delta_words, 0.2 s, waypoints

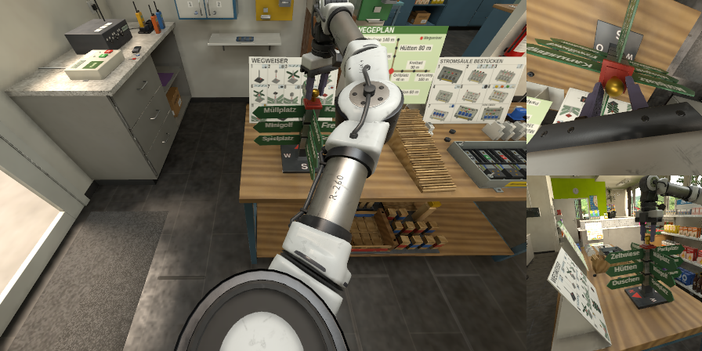R 169 345 648, 1 100 1, -87 1 -49, 39. Base. Camera 1463, 0 76 65, 100 0 0

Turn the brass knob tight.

R right 0 ccw 27 B500500500
